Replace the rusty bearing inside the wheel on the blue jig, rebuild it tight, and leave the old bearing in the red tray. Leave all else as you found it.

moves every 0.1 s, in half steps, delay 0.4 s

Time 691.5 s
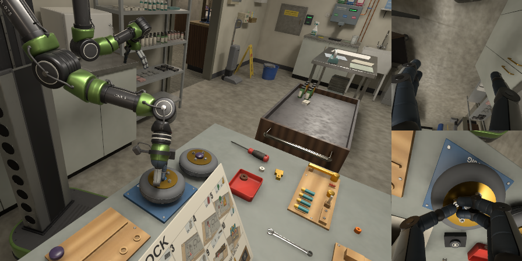C530 R488641407501600501513499599000t500491628i512509631m488505629e405565437 L424612626507599512408501540126t500575645i512426647m488426647e382577548

R489500494506648494500
R489500494508648494500
R490500497510648495500
R490500499511648497500t500501500i500496497
R489500501511648499500
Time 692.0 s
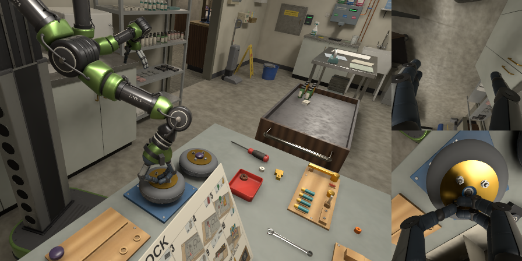C530 R487641406507600498594494534000t500492628i512509631m488505629e421552431 L424612626507599512408501540126t500575645i512426647m488426647e382577548

R491500501512648502500
R492498504511648504500
R494498504509648505500
R496498505507648504500
R496500505505650504500
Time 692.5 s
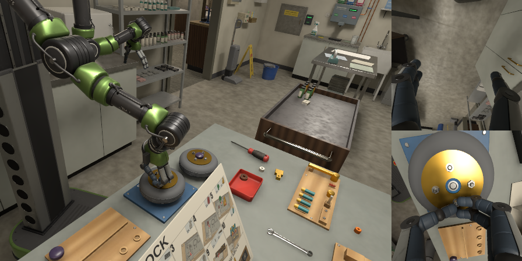C530 R486641406506600497573494432000t500492628i512509631m488505629e421551422 L424612626507599512408501540126t500575645i512426647m488426647e382577548

R498500508504650501500
R498500506502650501500
R500500506501650498500t500500501
R503500505499648497500
R503500503497638497500
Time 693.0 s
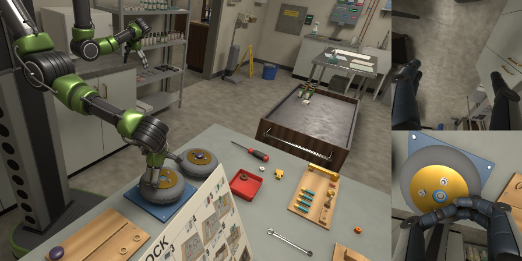C530 R485641407499600499473499404000t500492628i512509631m488505629e405562423 L424612626507599512408501540126t500575645i512426647m488426647e382577548

R504498501497628497500
R504498501496596494500
R502498501496558494500
hold
hold
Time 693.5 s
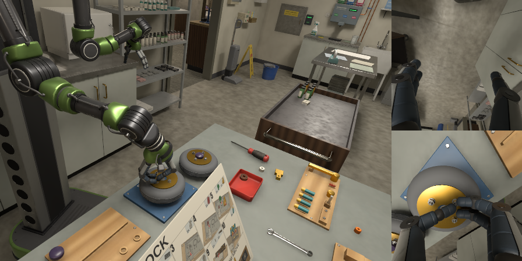C530 R485642409498600502403498478000t500491629i512508631m488505629e390571432 L424612626507599512408501540126t500575645i512426647m488426647e382577548

R499498497498500499500
hold
hold
R496498499500496500500i500497498
R496498499500486500500i500499499
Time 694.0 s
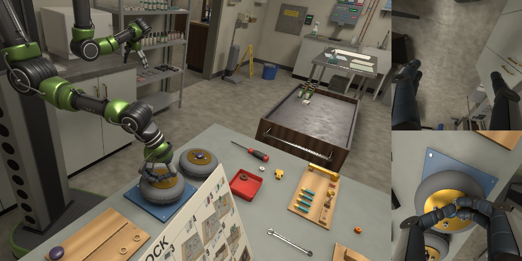C530 R486641409500600500401500512000t500490629i512508631m488505629e386573435 L424612626507599512408501540126t500575645i512426647m488426647e382577548

R494494498500454500500t500499500i500501500m500501500
R492492498499420502500t500497500i500502500m500503500
R490490497500390500500t500496500i500504499m500504500
R493490496500370500500t500495500i500505499m500506500
R496492494501358498500t500492500i500507500m500509501
R498494493501354498500t500495500i500505500
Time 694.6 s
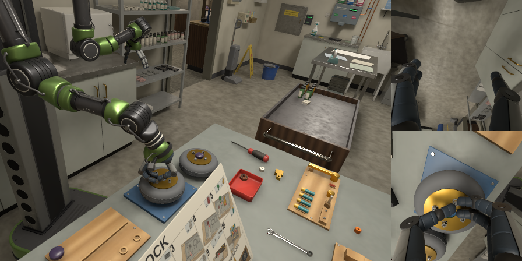C530 R486641409500600500400500503000t500490629i512509631m488505629e387573434 L424612626507599512408501540126t500575645i512426647m488426647e382577549

R499496491501352498500
R501496492501352498500
R500496494499352497500m500501500
R500496494497352497500
R499496496495352496500m500501500
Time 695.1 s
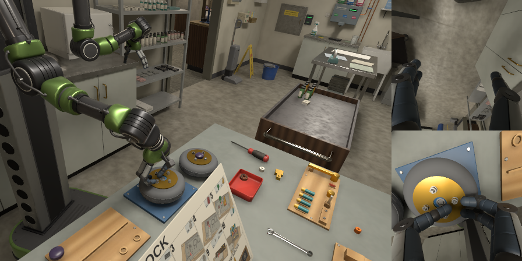C530 R484640408499600499438499422016t500482629i512516631m488514630e396568428 L424612626507599512408501540126t500575645i512426647m488426647e382577549

R501496496495352496500
R503496499494352498500
R504496499492354499500
R504496501491354501500
R504496501492352504500
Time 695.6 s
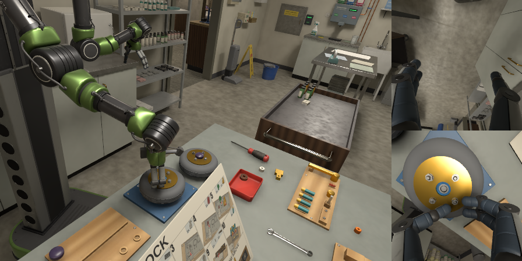C530 R485640406504600498541497409018t500482629i512517631m488516630e414556421 L424612626507599512408501540126t500575645i512426647m488426647e382577548

R505496504492352506500
R505498504493352508500
R503500505493352508500
R500498506496352507500
R498500506496352505500
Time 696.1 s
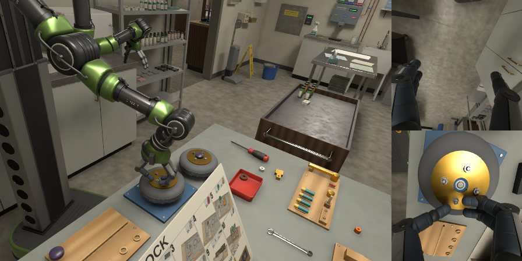C530 R487640405507600499600493494018t500482629i512517631m488517630e423549426 L424612626507599512408501540126t500575645i512426647m488426647e382577548

R496502507498352506500
R494506506497354503500
R494508506497354501500
R494508504498380499500
R496504501499424497500
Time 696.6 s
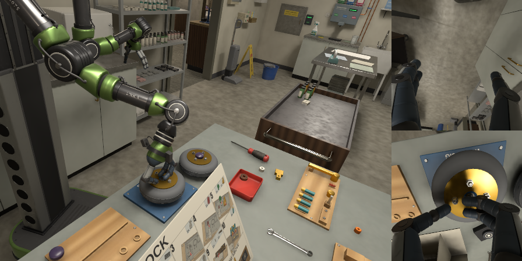C530 R488640407502600501551498586018t500482629i512517631m488517630e414559435 L424612626506599512408501540126t500575645i512426647m488426647e382577548

R498500499
hold
hold
hold
R495500503500458500500
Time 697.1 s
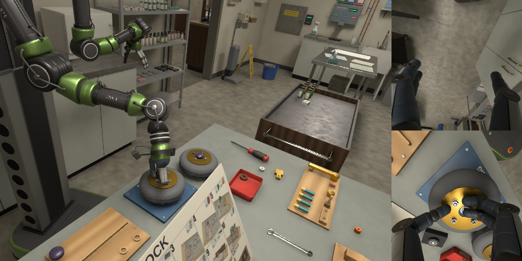C530 R487641408499600500460500592018t500482629i512517631m488517630e397569437 L424612626507599512408501540126t500575645i512426647m488426647e382577548

R492500504500416500500
R493500502500414500500
R494500498498446499500m500501501
hold
hold
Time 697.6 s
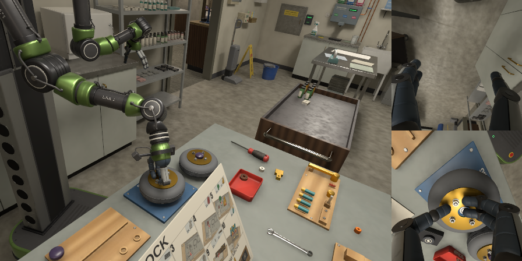C530 R488641408500600500452500588018t500482629i512517631m488517630e395570437 L424612626506599512408501540126t500575645i512426647m488426647e382577549

hold
hold
Rt500505500i500495500m500495500
hold
Ri500495500m500495500
